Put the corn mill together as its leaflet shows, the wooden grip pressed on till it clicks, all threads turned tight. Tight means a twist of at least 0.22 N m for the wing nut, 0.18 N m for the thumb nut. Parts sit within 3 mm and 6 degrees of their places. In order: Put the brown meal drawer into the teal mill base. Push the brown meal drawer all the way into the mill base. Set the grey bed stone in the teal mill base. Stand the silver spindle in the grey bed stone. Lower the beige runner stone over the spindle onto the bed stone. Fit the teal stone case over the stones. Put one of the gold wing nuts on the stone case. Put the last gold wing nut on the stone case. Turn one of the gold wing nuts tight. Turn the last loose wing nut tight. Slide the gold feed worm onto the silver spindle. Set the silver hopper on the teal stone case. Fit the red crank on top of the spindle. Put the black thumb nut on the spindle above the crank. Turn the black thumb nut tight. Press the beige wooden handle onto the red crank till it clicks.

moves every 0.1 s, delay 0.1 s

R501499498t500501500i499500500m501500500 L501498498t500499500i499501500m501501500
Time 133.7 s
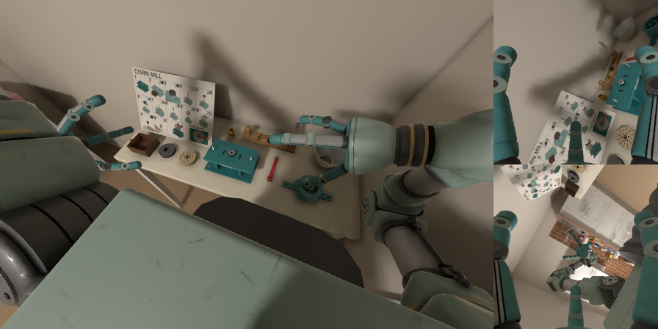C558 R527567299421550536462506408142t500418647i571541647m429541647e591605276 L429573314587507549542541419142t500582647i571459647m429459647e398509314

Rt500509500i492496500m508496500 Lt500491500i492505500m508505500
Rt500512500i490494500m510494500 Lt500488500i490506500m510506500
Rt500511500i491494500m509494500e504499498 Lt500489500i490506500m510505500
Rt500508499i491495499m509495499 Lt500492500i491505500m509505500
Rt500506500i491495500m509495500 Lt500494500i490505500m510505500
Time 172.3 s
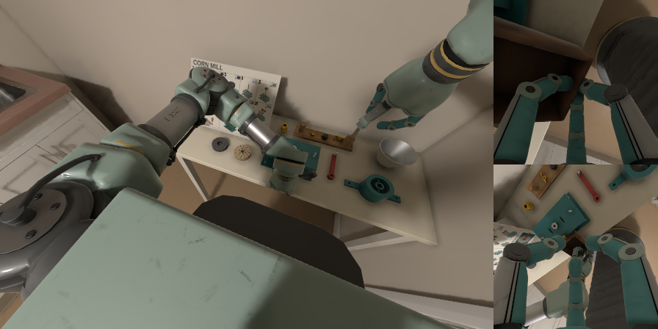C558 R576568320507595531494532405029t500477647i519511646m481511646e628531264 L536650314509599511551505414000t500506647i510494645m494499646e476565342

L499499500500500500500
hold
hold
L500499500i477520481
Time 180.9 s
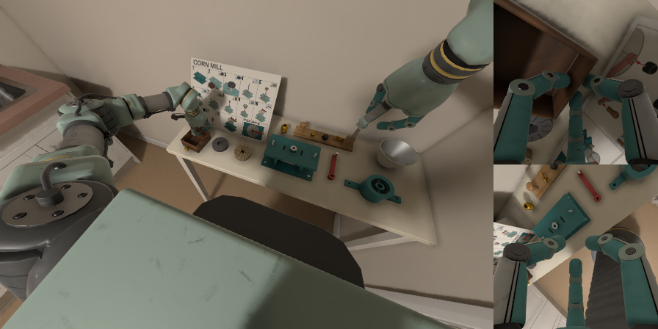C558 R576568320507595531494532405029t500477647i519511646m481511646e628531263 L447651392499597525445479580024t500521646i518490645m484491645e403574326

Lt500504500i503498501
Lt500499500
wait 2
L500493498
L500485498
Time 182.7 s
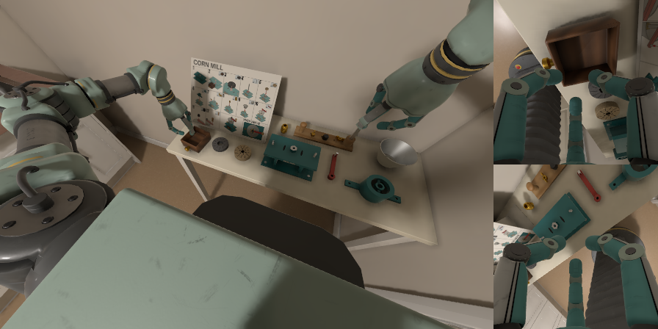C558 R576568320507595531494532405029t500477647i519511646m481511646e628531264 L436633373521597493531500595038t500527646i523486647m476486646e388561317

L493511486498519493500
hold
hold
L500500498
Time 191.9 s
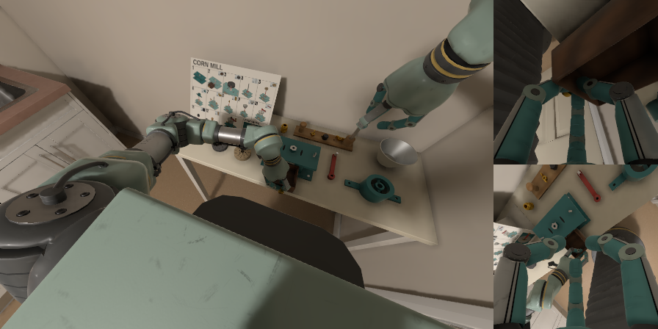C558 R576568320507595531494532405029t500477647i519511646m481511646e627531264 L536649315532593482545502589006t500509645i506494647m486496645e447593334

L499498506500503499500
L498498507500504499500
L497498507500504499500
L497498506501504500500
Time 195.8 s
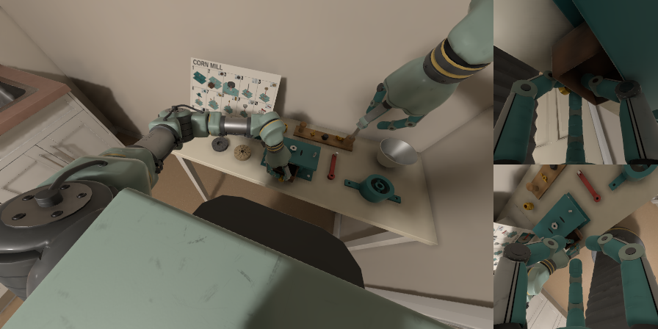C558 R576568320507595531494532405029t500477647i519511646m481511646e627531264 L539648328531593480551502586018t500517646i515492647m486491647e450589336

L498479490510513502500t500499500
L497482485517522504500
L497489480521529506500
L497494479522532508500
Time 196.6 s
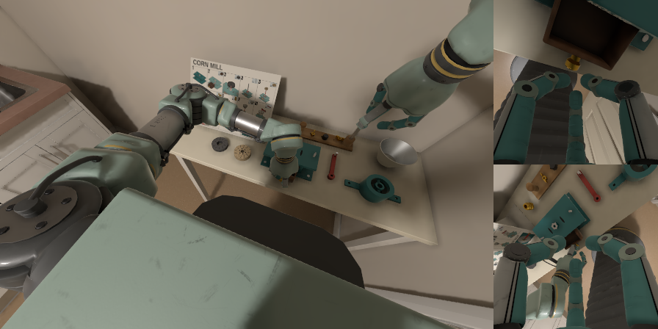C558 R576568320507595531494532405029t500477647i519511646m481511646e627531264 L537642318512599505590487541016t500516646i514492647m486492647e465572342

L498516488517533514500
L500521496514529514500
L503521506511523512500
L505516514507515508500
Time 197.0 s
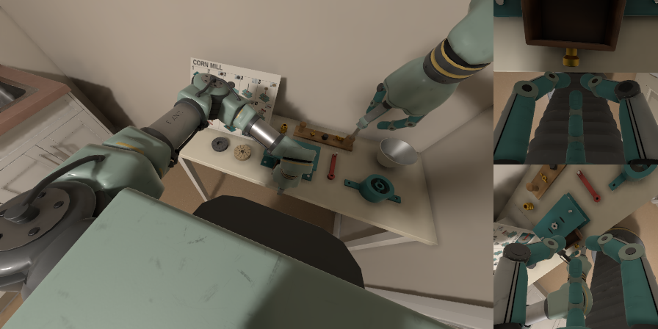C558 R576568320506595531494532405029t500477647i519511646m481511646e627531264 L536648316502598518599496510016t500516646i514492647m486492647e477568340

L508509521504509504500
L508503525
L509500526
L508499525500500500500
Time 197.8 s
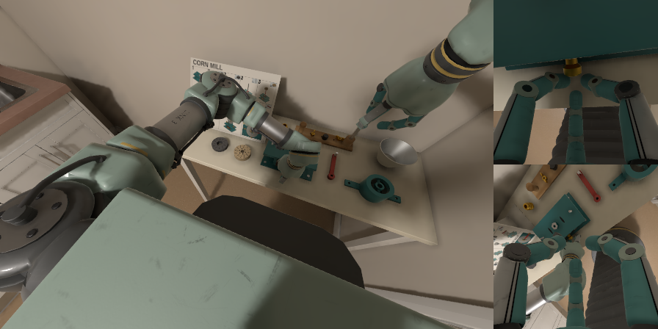C558 R576568320506595531494532405029t500477647i519511646m481511646e627531264 L542651330498597523600502499016t500516646i514492646m486492647e482566339

hold
L499499500
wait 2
L500499501
L500499503
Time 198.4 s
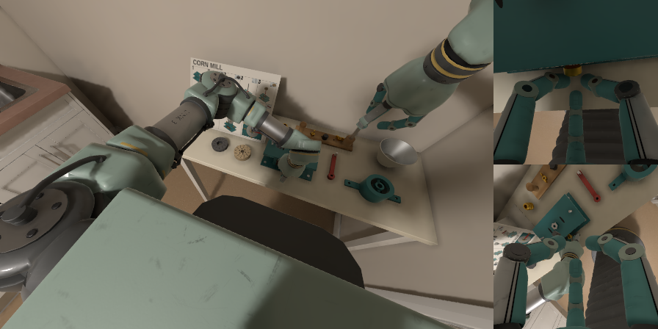C558 R576568320506595531494532405029t500477647i519511646m481511646e627531264 L542651331499597523600502499016t500516646i514492646m486492647e482566339

L501499505
L501499506
L501499506
L501499506i500501500
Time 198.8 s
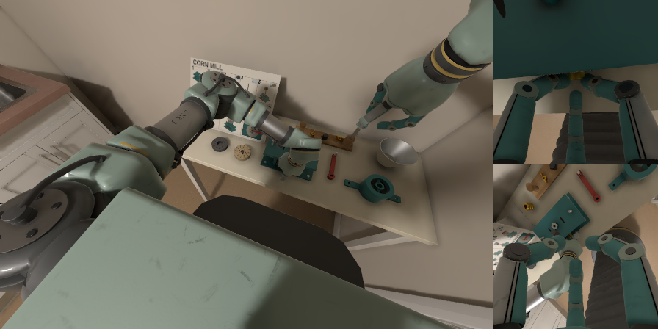C558 R576568320506595531494532405029t500477647i519511646m481511646e627531264 L543651332499597523600502499016t500515646i513491646m486492647e482566339

L502498507i501501500
L498499499t500501501
Lt500502501i501502501
Li501503500
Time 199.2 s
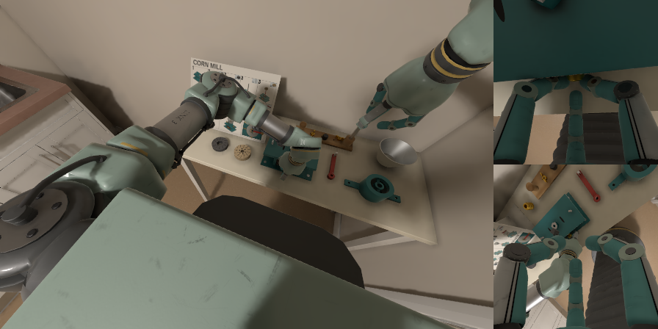C558 R576568320506595531494532405029t500477647i519511646m481511646e627531264 L543651333499597523600502499016t500515646i514490647m486492647e482566340

Lt500502501i500503500
hold
hold
L497489494t500510500i507499500m494496500
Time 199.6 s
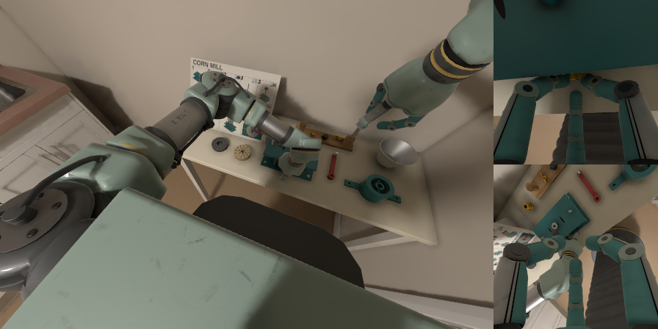C558 R576568320506595531494532405029t500477647i519511646m481511646e627531264 L543651332499597523600502499016t500516647i514492647m486492647e482566339

L495479490t500520499i516493499m487492499
L495466488t500529499i523487499m480488500
L493459491t500526499i523485499m477486500
L485459499501502498500t500519500i519487500m479488500
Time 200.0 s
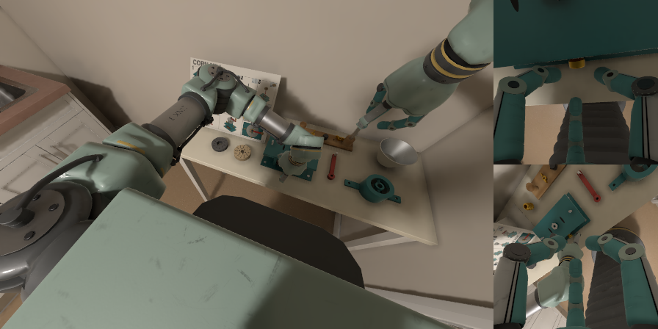C558 R576568320506595531494532405029t500477647i519511646m481511646e627531263 L541643329499597523600501499063t500543646i534482646m469482647e481560340

L473465509501504495500
L456477522502507492500
L443489533503510490500t500501500
L435497539503511491500
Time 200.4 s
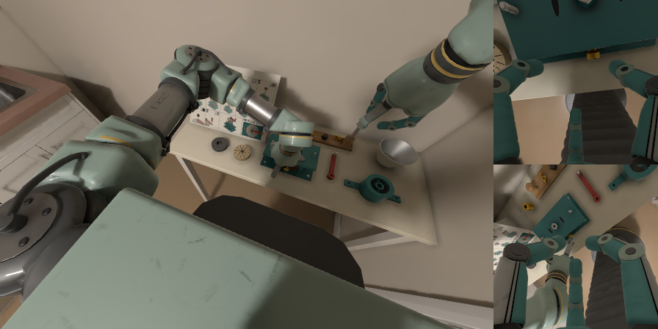C558 R575568320506595531494532405029t500477647i519511646m481511646e627531264 L533634334506597525600496494088t500553647i545474647m456474647e471554344

L433501541504511494500
L434501540504511498500
L434501540504511502500
L435501540502510506500
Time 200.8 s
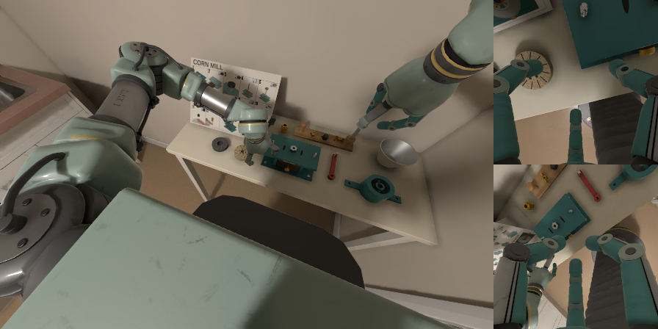C558 R576568320507595531494532405029t500477647i519511646m481511646e628531263 L513635347515595527598490481088t500553646i545474647m455474646e443553344

L435501541499510508500
L435501542494510509500
L435501543489510510500
L435501543484510510500
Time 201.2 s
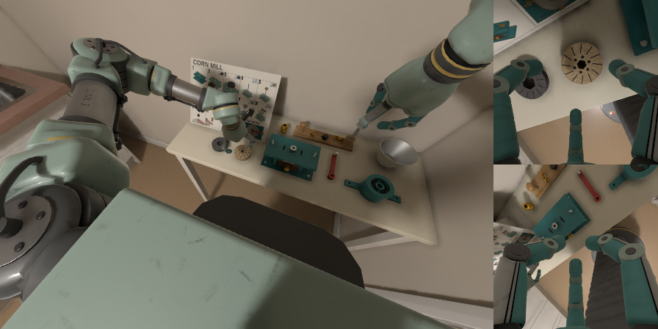C558 R576568320506595531494532405029t500477647i519511646m481511646e628531264 L491635361510597523595497470088t500553646i545474647m455474646e423549340

L438502541481510510500
L452508532483508507500
L469516520488506504500
L485515509
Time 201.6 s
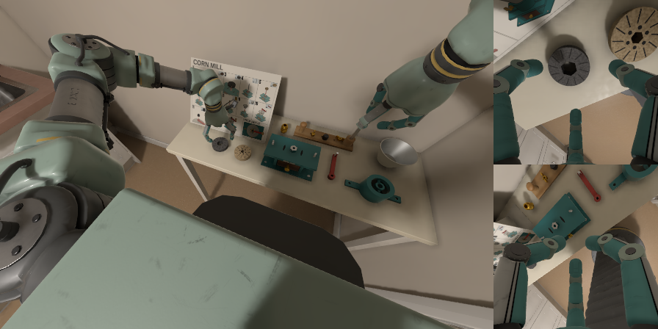C558 R576568320507595531494532405029t500477647i519511646m481511646e628531263 L472638373501600504592500461088t500553646i545474647m455474646e417547338

L494509502
hold
hold
L500499498
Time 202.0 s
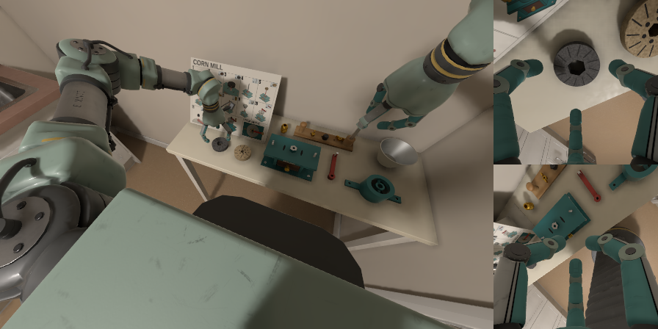C558 R576568320507595531494532405029t500477647i519511646m481511646e628531263 L470641375501600500591500459088t500553646i545474647m455474646e418549338

hold
L500505499500500501500
L501515499
L501525498
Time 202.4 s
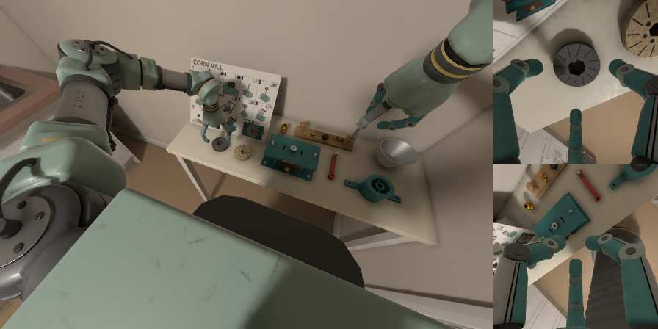C558 R576568320507595531494532405029t500477647i519511646m481511646e628531263 L470642375500600500591500459088t500553646i545474647m455474646e418549338

L501532498
L501533498500501500500
L501529498
L501520499
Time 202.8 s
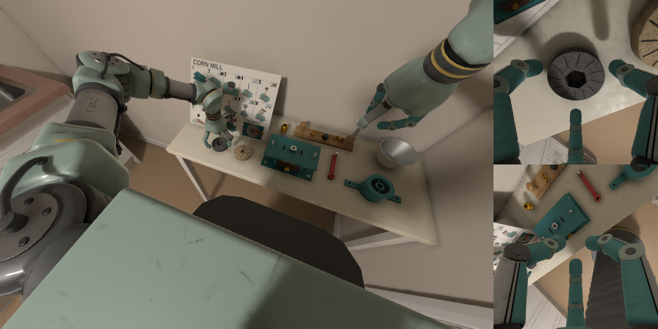C558 R576568320507595531494532405029t500477647i519511646m481511646e628531263 L470654374500600500591500458088t500553646i545474647m455474646e421557339

L500511499500500500500
hold
hold
hold
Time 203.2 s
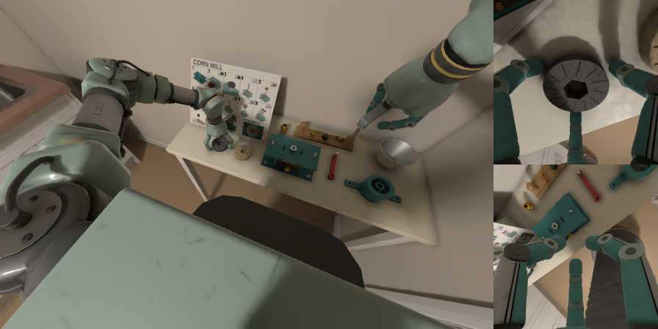C558 R576568320507595531494532405029t500477647i519511646m481511646e628531263 L470657375500600500591500458088t500553646i545474647m455474646e422559339

hold
hold
hold
L501497499
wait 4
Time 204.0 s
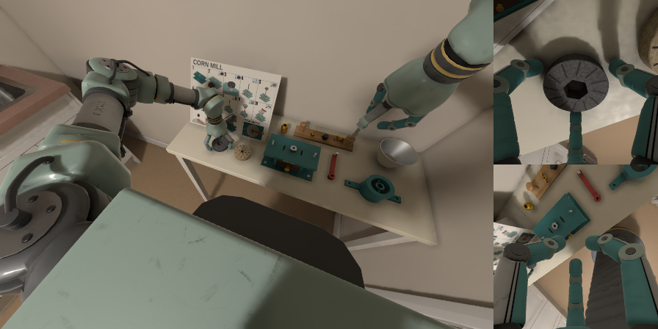C558 R576568320507595531494532405029t500477647i519511646m481511646e628531263 L470656375500600500591500458088t500553646i545474647m455474646e422559339

Lt500491500i493504500m507504500
L500499498t500488500i489506500m510506500
Lt500488500m510506500
Lt500496499i494503499m507504499
Lt500483496i478513494m523513494
Lt500471491i464521485m537522485
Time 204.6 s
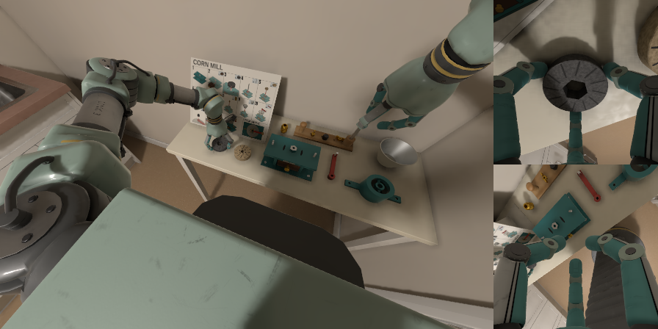C558 R576568320507595531494532405029t500477647i519511646m481511646e628531263 L470656375500600500591500458075t500545646i539477647m460477646e422559339

L500494499t500467489i460523481m541524481
L501486498i460522482
L510476492500503500500i461522482
L526467481500508500500
L542462470500512500500
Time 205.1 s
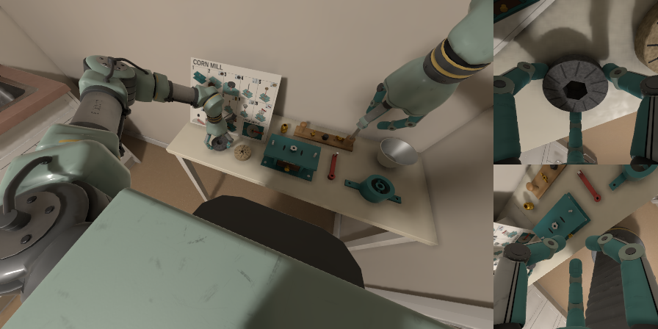C558 R576568320507595531494532405029t500477647i519511646m481511646e628531263 L472653373500600500590500457073t500544646i538477646m461477646e422555339

Re500502501 L553460463500515500500e527474509
L558460460500517500500
L560462460500518500500
L562465460500518500500
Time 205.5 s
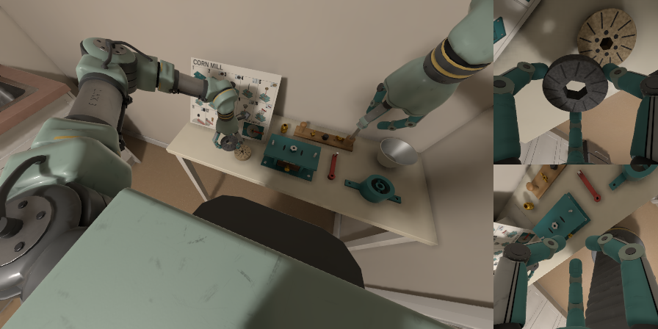C558 R576568320507595531494532405029t500477647i519511646m481511646e628531263 L486642364500600500583500445073t500544646i538477646m461477646e428549342

L564469462500518500500
L567475464500518500500
L571481469500518500500
L574488477500518500500
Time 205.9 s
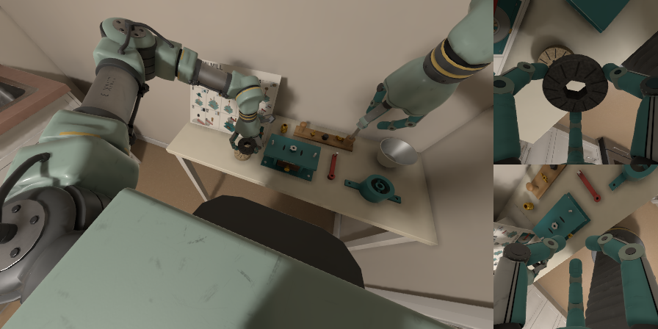C558 R576568320507595531494532405029t500477647i519511646m481511646e628531263 L509631351500600500569500427073t500544646i538477646m461477646e448542345

L577493487500518500500
L577497499499518500500
L576498512500518499500
L567501518500516499500
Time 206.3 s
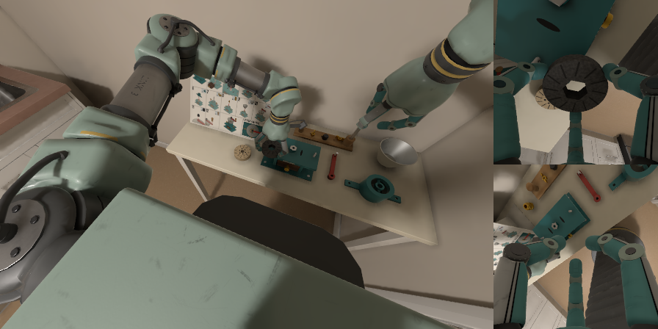C558 R576568320507595531494532405029t500477647i519511646m481511646e627531264 L530630347499600500554501416073t500544646i538477646m461477646e466542344

L552506518500513499500
L533509513500509499500
L516506507
L505502503
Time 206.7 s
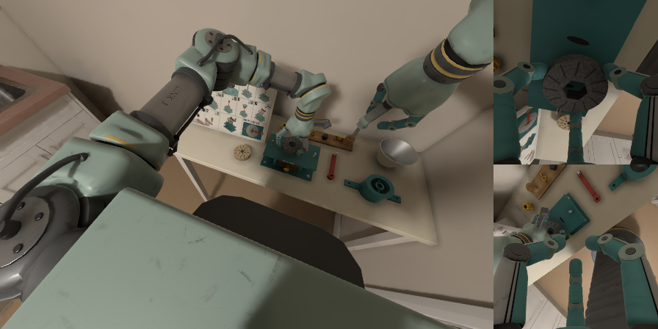C558 R575568320506595531494532405029t500477647i519511646m481511646e627531263 L549631352499600499541500409073t500544646i538477646m461477646e485547339

hold
hold
hold
hold
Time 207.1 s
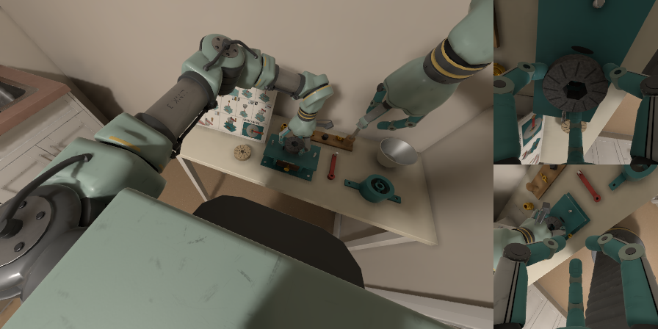C558 R575568320507595531494532405029t500477647i519511646m481511646e627531263 L551632353500600500539500408073t500544646i538477646m461477646e487548339

hold
L498498499
L497498500
hold
hold
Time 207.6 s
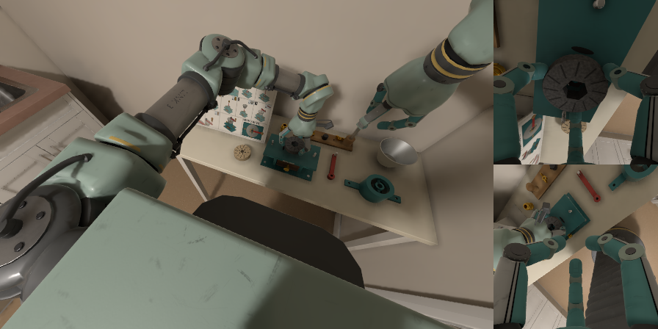C558 R575568320506595531494532405029t500477647i519511646m481511646e627531263 L551633353500600500539500408073t500544646i538477646m461477646e486548339

hold
hold
L499499498500500501500
L499501498500501502500
L500503497501502502500
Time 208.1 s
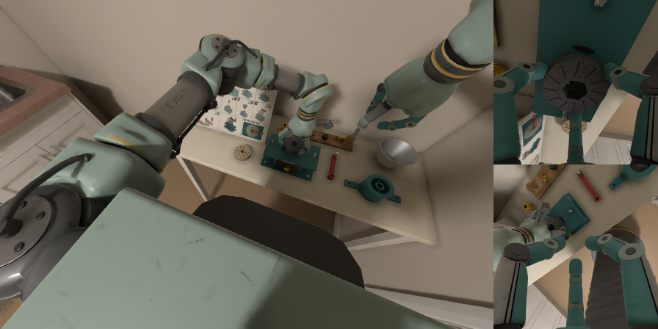C558 R576568320506595531494532405029t500477647i519511646m481511646e627531263 L551633354500600500539500408073t500544646i538477646m461477646e486548339

L500505497
L500505498500501501500
L499505498
L498505499
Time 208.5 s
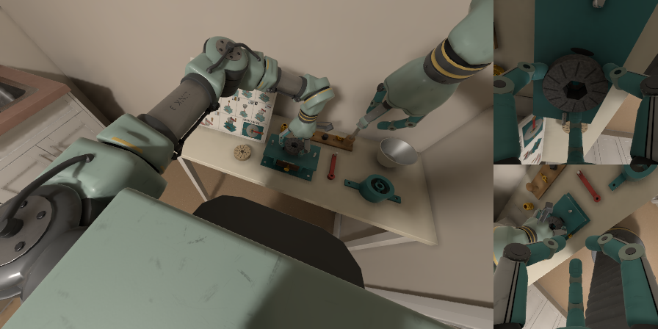C558 R575568320506595531494532405029t500477647i519511646m481511646e627531263 L552634353498600500537501407073t500544646i538477646m461477646e488549338

L498505499
L498505499
L498505499
L498505499
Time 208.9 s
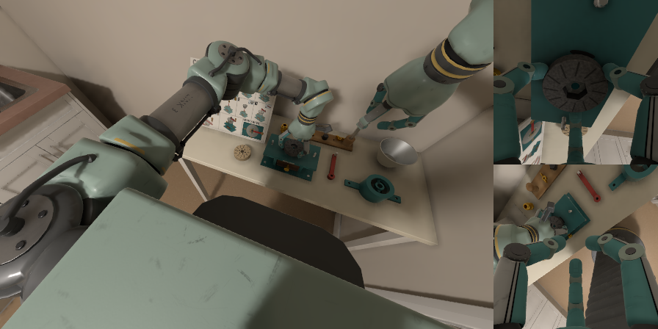C558 R575568320506595531494532405029t500477647i519511646m481511646e627531263 L552637353497600500537501407073t500544646i538477646m461477646e489551338

L498505499
L499504499
hold
hold
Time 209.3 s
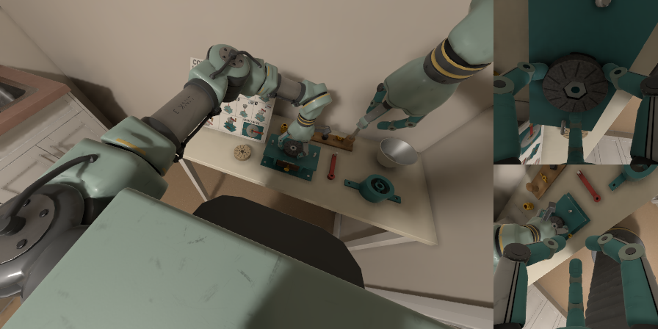C558 R575568320506595531494532405029t500477647i519511646m481511646e627531264 L552639353498600500538501407073t500544646i538477646m461477646e489552338

L498498499
hold
hold
hold
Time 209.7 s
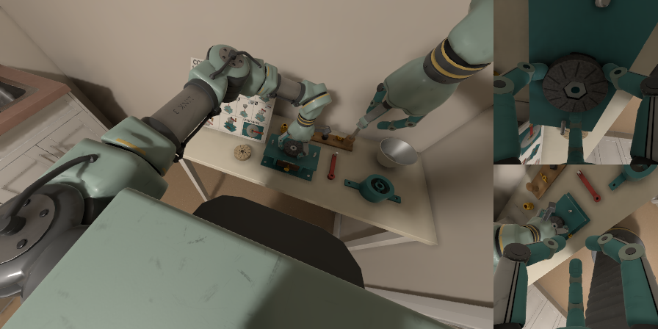C558 R576568320506595531494532405029t500477647i519511646m481511646e627531264 L552639353498600500537501407073t500544646i538477646m461477646e489552338

hold
hold
Lt500481496i475515493m526516492
L499499499t500497500i495503500m505503500
Lt500501500i501500500m499499500
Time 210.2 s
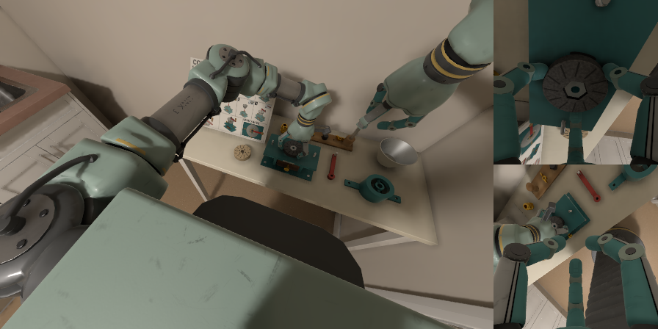C558 R576568320506595531494532405029t500477647i519511646m481511646e627531264 L551638353498600500538501407074t500544646i538477646m460477647e489552338

Lt500502500i502499500m498499500
Lt500503500i503498500m498498500
Lt500506500i505497500m496497500
Lt500508500i507497500m494496500
Lt500506500i506497500m496498500
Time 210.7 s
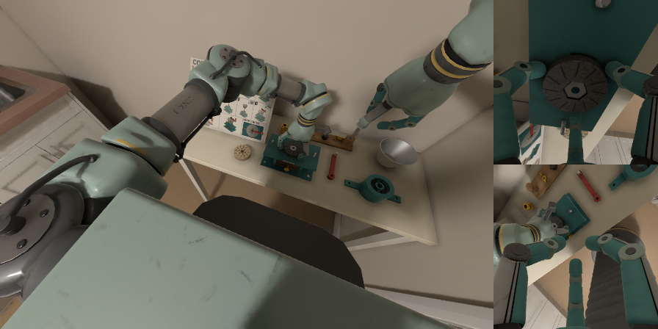C558 R576568320506595531494532405029t500477647i519511646m481511646e627531264 L552639353497600500537501407084t500550646i542475646m456474647e489552338

Li505498500
Li503498500
L498495499i501500500
L498488499
L498480499i499501500
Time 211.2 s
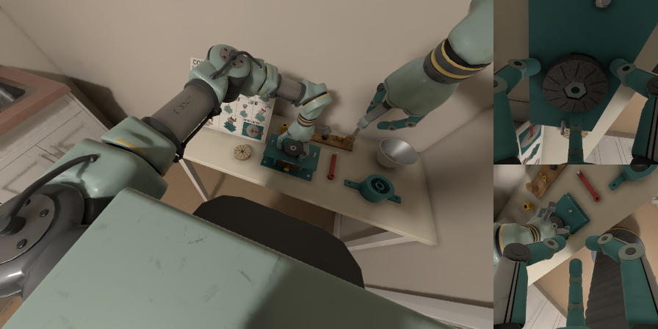C558 R576568320506595531494532405029t500477647i519511646m481511646e627531264 L552638353497600500537501407093t500554646i548472646m453473647e489551338

L499474499
L499475499
L498482498
hold
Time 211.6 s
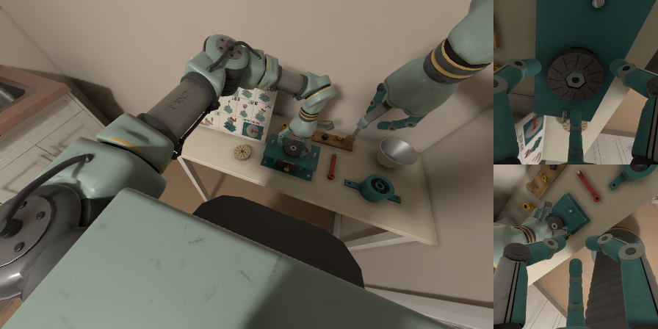C558 R576568320506595531494532405029t500477647i519511646m481511646e627531263 L552632353497600500537501407092t500554646i547473646m453473647e488547338

hold
hold
hold
B504500500
B513500500
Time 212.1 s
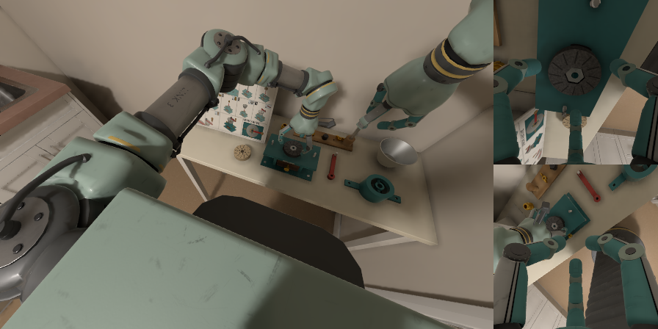C558 R576568320506595531494532405029t500477647i519511646m481511646e627531264 L551630353497600500537501407092t500554646i547473646m453473647e488546338

B525500500
B534499501
B540499501
B542499501
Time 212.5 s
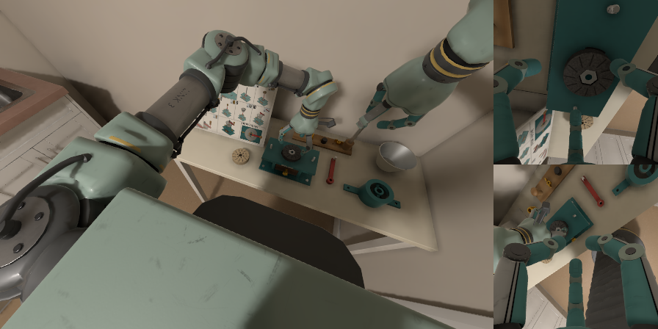C558 R576568321507595531494532405029t500477647i519511646m481511646e629532268 L552630355498600500537501407092t500554646i547473646m453473647e490547342

L499498499 B541500500
B535500500
B527500500
B517500501
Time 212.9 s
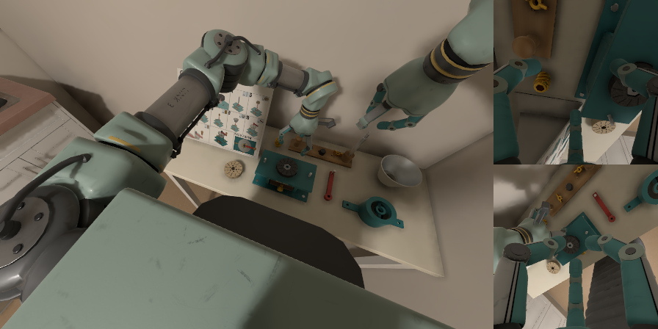C558 R575569319506595531493531405029t500477647i519511646m481511646e626531262 L551630352497600499538501407092t500554646i547473646m453473647e487546336

hold
hold
hold
hold
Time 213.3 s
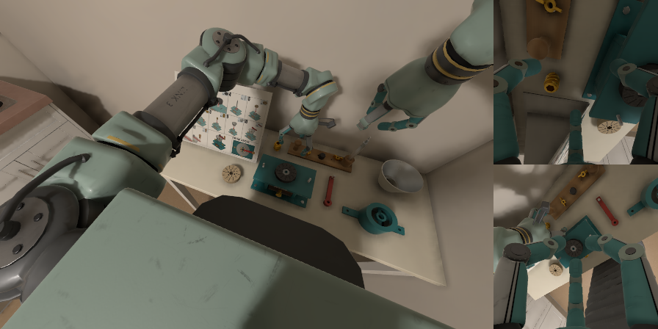C558 R575568319507595531494532405029t500477647i519511646m481511646e627531262 L551630352497600500537501407092t500554646i547473646m453473647e487545337

hold
L500501502500500500500
hold
L498499499
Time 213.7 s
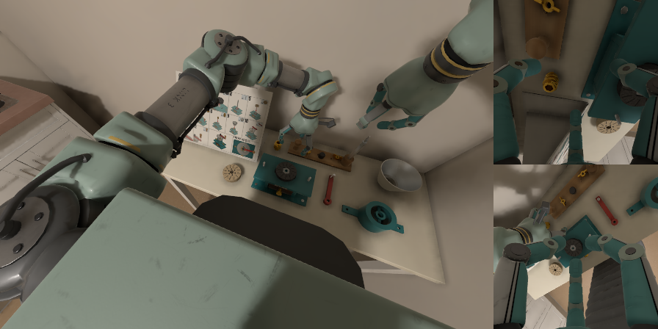C558 R576568320506595531494532405029t500477647i519511646m481511646e627531264 L552630353497600500537501407092t500554646i547473646m453473647e488546338

hold
hold
hold
hold
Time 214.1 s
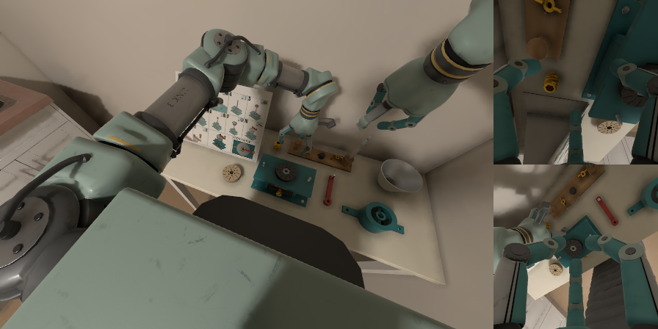C558 R575568320506595531494532405029t500477647i519511646m481511646e627531264 L551630353497600500537501407092t500554646i547473646m453473647e488546338

hold
R515499504499507502500 L485489499504491496500t500494500i494503500m505503500
R531501510498515504500 L470479499508481492500t500488500i489506500m510506500
R543513520496523507500 L453467499512471487500t500488500i489506500m510506500
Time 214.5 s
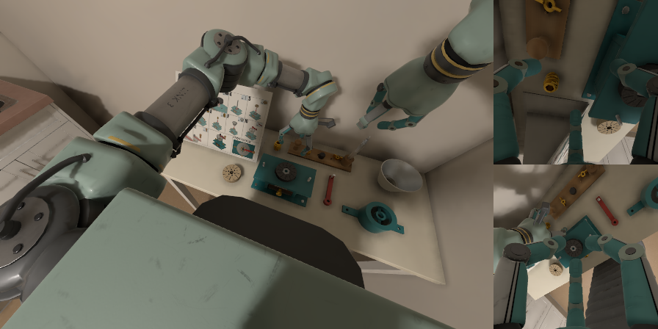C558 R578568320506595531490531405029t500477647i519511646m481511646e628532262 L550629353499600502541502409087t500551646i545474646m455474647e482543340

R544527529493528508500 L444462497513465484500t500489500i490506500m510506500
R542540535491531509500 L438460497512461482500t500493499i490506499m510506498
R541547537490532509500 L435463497510459482500t500498500i498501500m502501500
R541551537489532508500 L431472497505458484500t500493499i492505498m509505498
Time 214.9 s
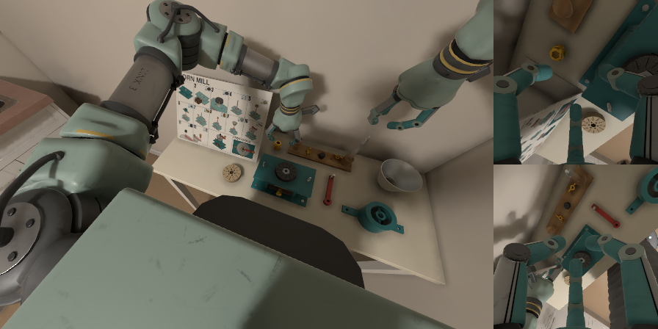C558 R591575328506597523463523410029t500477647i519511646m481511646e629537262 L535619354511598517569505428062t500539646i534481646m466480647e463535344

R541552537489532507500 L427482497501457487500t500483496i481511494m519511494
R540552536489532506500 L425499497498456490500t500500501i501499501m499500501
R538551534489530505500 L426513498497456491500
R528547525492523503500 L434524498496460493500
